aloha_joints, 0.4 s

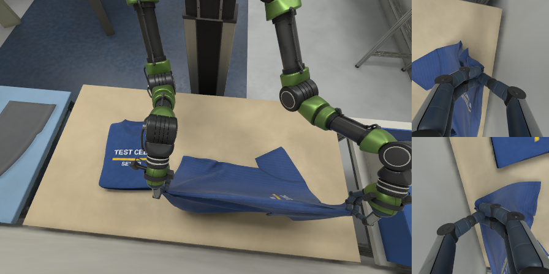R joints -19 30 98 -20 -76 -161, 695 -63 291, 26 -2 -97, -96 8 -26, 0, tips 0 0 140, 12 7 145, -12 3 143. L joints 35 40 80 29 -73 149, 689 559 289, 25 0 -97, 97 0 25, 0, tips 0 4 141, 12 -8 144, -12 -9 144. Torso joints 673. Base. Camera 770 87 942, -39 -4 -92, -13 99 1
[0.611, 0.700, 1.392, 0.512, -1.274, 2.594, 0.00, 0.000, 0.004, 0.141, 0.012, -0.008, 0.144, -0.012, -0.009, 0.144, -0.331, 0.524, 1.710, -0.346, -1.328, -2.809, 0.00, 0.000, 0.000, 0.140, 0.012, 0.007, 0.145, -0.012, 0.003, 0.143, 0.673, 0.000, 0.000, 0.000]

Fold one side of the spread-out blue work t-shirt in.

[0.608, 0.725, 1.395, 0.508, -1.290, 2.607, 0.00, 0.000, -0.011, 0.133, 0.012, 0.007, 0.137, -0.012, 0.006, 0.137, -0.333, 0.550, 1.715, -0.358, -1.349, -2.813, 0.00, 0.000, 0.012, 0.132, 0.012, -0.009, 0.137, -0.012, -0.008, 0.137, 0.673, 0.000, 0.000, 0.000]
